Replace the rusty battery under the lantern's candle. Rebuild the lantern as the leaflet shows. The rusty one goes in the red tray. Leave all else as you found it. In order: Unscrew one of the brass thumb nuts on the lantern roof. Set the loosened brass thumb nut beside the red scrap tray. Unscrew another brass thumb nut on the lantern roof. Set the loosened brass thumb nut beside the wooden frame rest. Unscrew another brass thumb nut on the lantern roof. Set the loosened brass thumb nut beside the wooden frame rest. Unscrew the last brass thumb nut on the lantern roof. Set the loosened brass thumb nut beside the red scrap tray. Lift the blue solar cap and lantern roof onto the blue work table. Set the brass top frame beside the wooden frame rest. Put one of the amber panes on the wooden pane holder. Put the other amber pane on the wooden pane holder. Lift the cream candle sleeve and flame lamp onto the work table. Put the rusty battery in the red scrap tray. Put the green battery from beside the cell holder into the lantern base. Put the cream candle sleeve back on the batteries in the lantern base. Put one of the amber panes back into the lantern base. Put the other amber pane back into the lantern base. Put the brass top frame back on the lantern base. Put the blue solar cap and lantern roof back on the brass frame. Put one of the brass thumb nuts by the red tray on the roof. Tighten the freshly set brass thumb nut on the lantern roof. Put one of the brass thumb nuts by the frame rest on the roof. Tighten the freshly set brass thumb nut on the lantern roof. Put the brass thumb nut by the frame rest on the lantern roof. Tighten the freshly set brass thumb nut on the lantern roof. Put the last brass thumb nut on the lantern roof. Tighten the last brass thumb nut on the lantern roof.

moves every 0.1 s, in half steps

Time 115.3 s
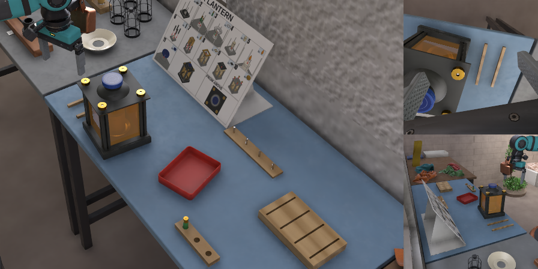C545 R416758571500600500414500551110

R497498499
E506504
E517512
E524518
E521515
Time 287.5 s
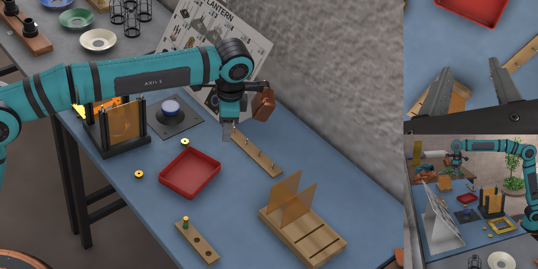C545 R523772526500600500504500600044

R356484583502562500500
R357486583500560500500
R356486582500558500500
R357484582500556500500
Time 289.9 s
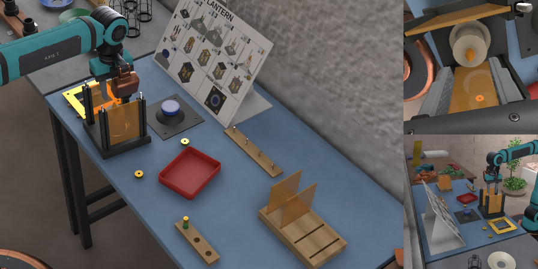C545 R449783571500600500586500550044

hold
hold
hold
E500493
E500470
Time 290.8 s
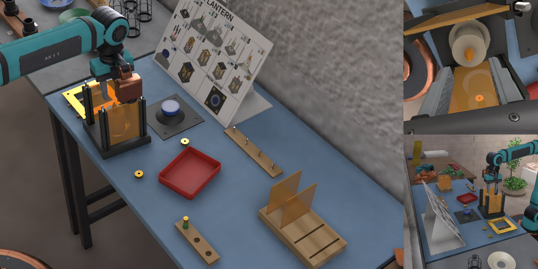C545 R449783571500600500586500550044

E500374
E500397
E500432
hold
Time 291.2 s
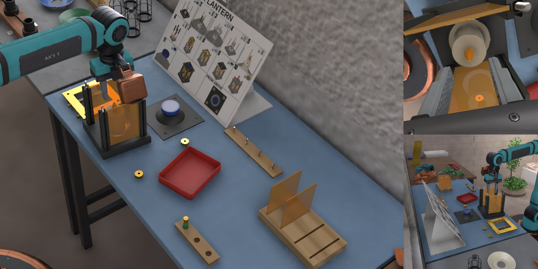C545 R449783571500600500586500550044

hold
hold
hold
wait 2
R498510499500500500525
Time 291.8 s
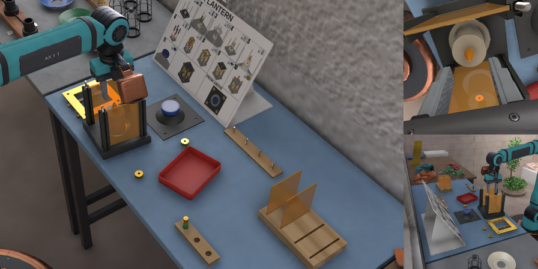C545 R449783571500600500586500550044

R498526499
R498548499
R498564499
R498570499
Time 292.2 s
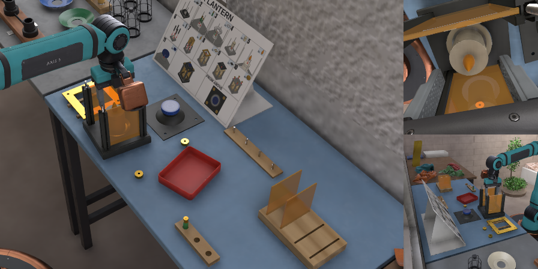C545 R449791571500600500586500550069

R497570498
R497556498
R498542499
R499524497
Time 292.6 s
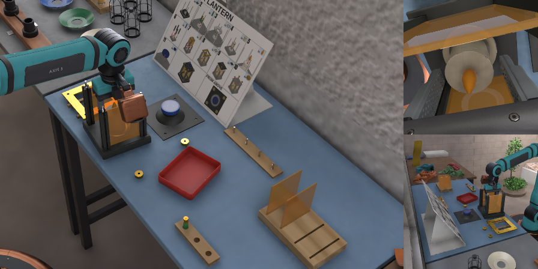C545 R449801571500600500586500550069

hold
hold
hold
R498496499500500500460
R498498499500500500460
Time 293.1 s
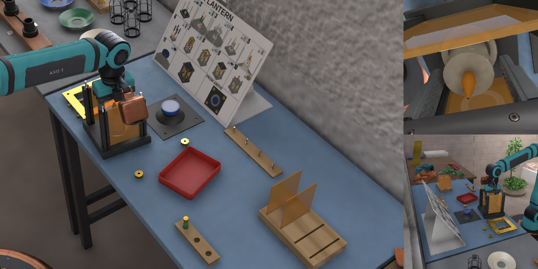C545 R449802571500600500586500550059

R498498499500500500460
R500498500500500500460
R498496499500500500490
R497486498500500500490
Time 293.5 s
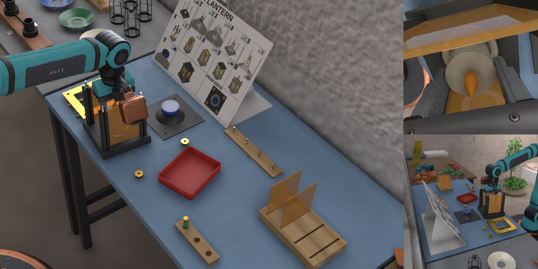C545 R449802570500600500586500550055

R495474497501500498490
R495462497
R497462498
R498472499
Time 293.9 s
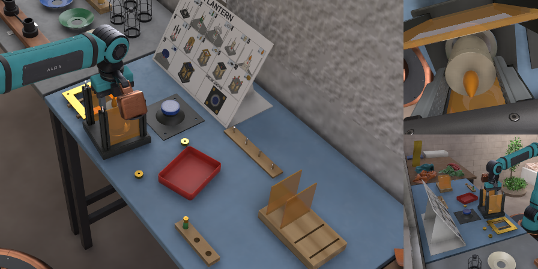C545 R448797570500600500586500550055

hold
hold
R498496499
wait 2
R498478499
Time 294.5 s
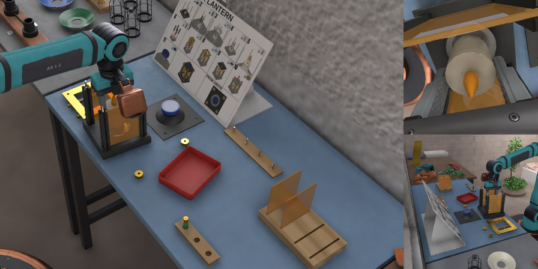C545 R448796570500600500586500550055

R498456499
R498418499
R499390502
R501362505500498500500
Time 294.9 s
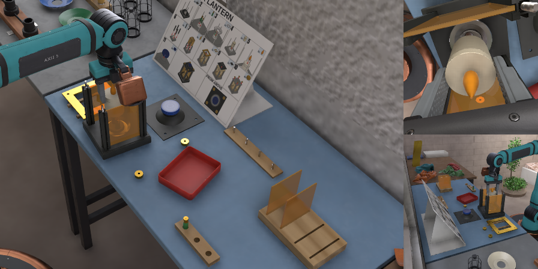C545 R448782571501600500586499550055

R504350514500496500500
R508356526499492502500
R512372542499488502500
R523404570499482502500
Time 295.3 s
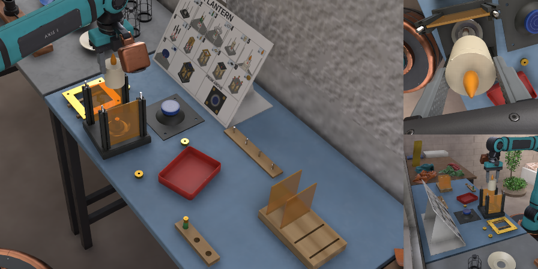C545 R450759575500600500584500554055

R531434597502476501500
R540472620502472501500
R541506631502470501500
R540546623500472500500
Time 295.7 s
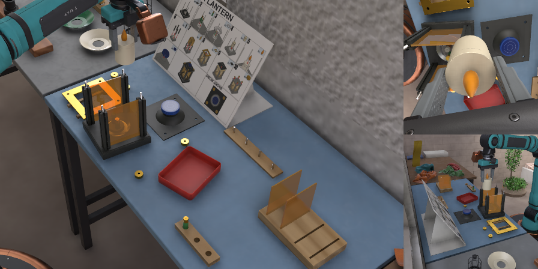C545 R457755595500600499574501567055

R532574607501476498500
R524590577501482499500
R517592554503488500500
R513600540503492500500
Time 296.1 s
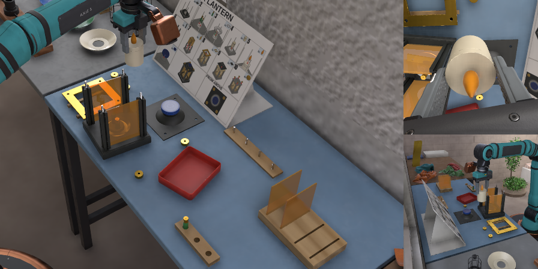C545 R461769608500600500567500574055

R511614536501492499500
R512632538500492500500
R512642538500492500500
R510642531500494500500
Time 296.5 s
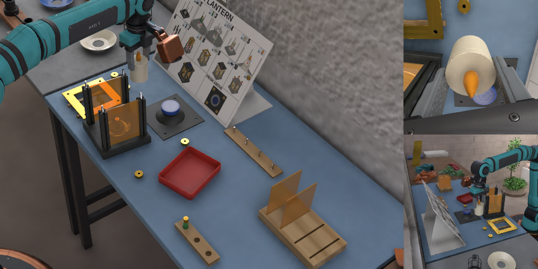C545 R463792614499600500563501577055

R507632521
R500604510
R497574503
R497542500
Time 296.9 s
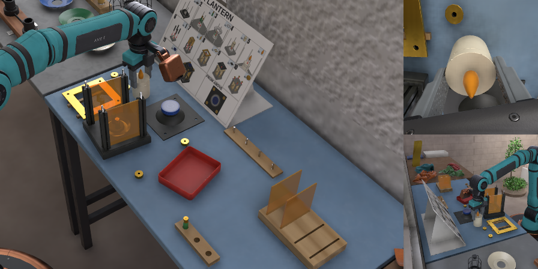C545 R464809616500600500563500578055

hold
hold
hold
R499498498500498500515
hold
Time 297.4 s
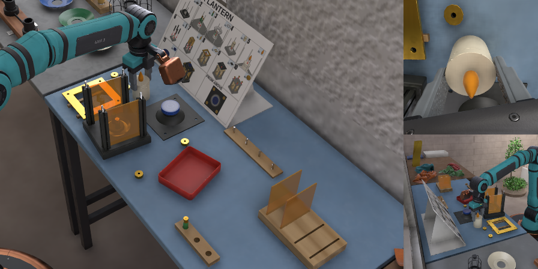C545 R464810616500600500562500578055

hold
hold
hold
hold
